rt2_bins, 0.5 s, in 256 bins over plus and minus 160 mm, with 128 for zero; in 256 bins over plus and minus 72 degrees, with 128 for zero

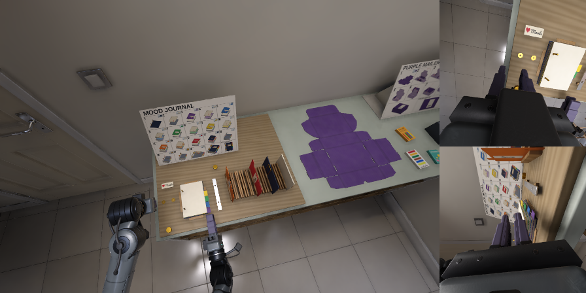R 317 40 869, 98 21 -2, 2 -18 -98, 13. L 354 279 946, 25 5 -97, 21 -98 0, 30. Base. Head 0 62. Camera 224 0 1689, 47 0 -88, 0 -100 0

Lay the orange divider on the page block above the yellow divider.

0 135 103 136 94 120 129 220 128 128 128 128 128 128 173 128 128 128 128 128
